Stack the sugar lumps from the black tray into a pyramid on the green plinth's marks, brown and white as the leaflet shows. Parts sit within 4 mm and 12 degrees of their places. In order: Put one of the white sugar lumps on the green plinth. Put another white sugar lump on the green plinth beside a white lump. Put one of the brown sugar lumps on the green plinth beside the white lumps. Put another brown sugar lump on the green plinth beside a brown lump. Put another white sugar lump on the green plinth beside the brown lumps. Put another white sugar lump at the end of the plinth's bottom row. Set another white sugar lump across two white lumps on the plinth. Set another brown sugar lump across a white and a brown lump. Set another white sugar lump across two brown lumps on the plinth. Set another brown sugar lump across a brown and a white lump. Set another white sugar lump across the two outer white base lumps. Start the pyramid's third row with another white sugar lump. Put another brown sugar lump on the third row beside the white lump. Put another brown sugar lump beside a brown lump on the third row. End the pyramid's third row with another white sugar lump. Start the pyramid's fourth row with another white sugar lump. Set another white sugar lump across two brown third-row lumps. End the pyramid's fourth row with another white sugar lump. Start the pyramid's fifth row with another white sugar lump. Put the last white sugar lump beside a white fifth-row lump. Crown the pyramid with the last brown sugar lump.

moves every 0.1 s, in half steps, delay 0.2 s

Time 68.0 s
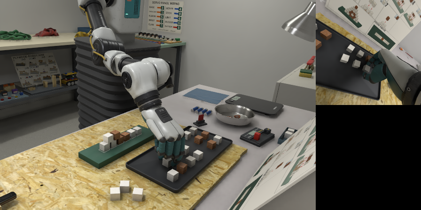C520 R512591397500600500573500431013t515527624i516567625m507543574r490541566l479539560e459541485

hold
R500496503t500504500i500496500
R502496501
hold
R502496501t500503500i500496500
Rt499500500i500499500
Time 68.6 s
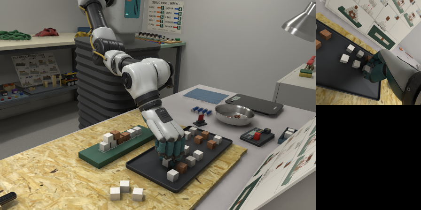C520 R513591397500600500573500431009t515530624i516564625m507543574r490541566l479539560e460541485

R500494503t500504499i500495499m500500499r500500499l500500499
R499482504t501509497i501492497m500500497r500500497l500500497
R496466505t501510497i501490497l501500497
R485446511500498500500t501511497i501490497m500500497r500500497
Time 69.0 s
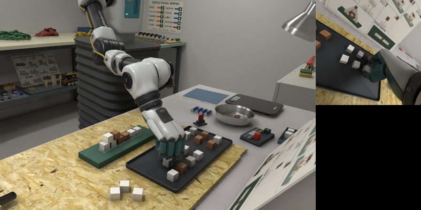C520 R513591397500600500573500431007t515531624i516562625m507543574r490541565l479539559e460540485

R471434523500496500500m500500497r500500497l501501497
R448436538500494500500m500500497
R430448551502492501500m500500497r500500497
R418460559502492501500m500500497r500500497l500500498
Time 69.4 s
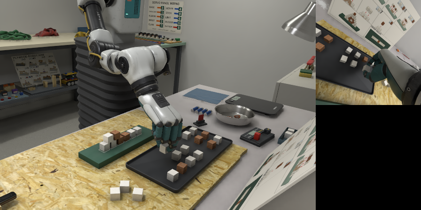C520 R509581400500600499574499433006t515532624i515562625m507543570r490540562l479539556e456543485

R415468560503492500500
R418476559503492500500m500500497r499501497l500500498
R424484554503492500500
R438496547m500500497l500501499
